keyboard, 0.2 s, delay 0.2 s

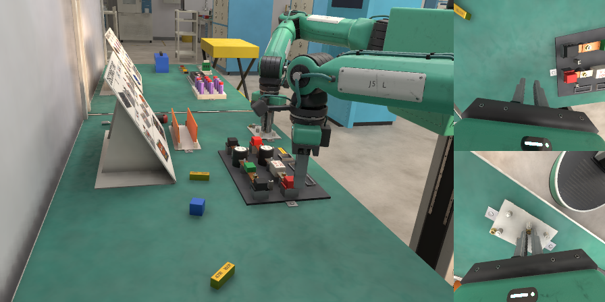R 154 407 1227, 1 100 0, 82 -1 -57, 9. L 158 324 668, 0 100 0, 14 0 99, 18. Base. Camera 1229, 2 38 93, 100 -4 0

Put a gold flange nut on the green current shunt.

R> a2 r20 s9 q5 x9
